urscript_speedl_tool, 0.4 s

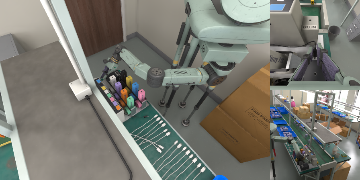R -237 831 707, -57 71 -42, -59 0 81, 10. Base. Camera 928, 0 82 57, 100 0 0

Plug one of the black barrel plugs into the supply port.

speedl(in_tool([-0.018, 0.000, -0.026, 0.00, 0.00, 0.00]), a=5)
rq_move(255)
set_base([0.000, 0.000, 0.000])
